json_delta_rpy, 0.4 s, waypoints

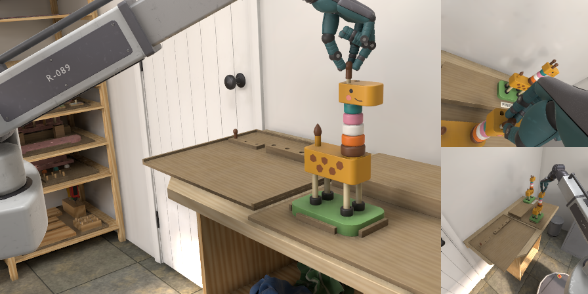R 677 -257 323, 0 0 -100, 97 -26 0, 7, tips 15 35 121, 23 55 121, 7 58 123, -8 29 64, -17 31 56. Base. Camera 102 -1016 447, 37 89 -27, 91 -40 -6

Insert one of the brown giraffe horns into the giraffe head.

{"arm": {"position": {"x": 0.3, "y": 0.9, "z": -4.8}, "grip": 0.00, "thumb": {"thumb_x": -1.0, "thumb_y": 8.4, "thumb_z": -3.0}, "index": {"index_x": -0.4, "index_y": -1.2, "index_z": -1.1}, "middle": {"middle_x": -0.5, "middle_y": -7.1, "middle_z": -3.1}, "ring": {"ring_x": -0.2, "ring_y": 0.0, "ring_z": -1.6}, "little": {"little_x": 0.7, "little_y": 0.2, "little_z": 0.9}}, "base": {"forward": -0.1, "left": -0.1, "turn_left": 0.0}}
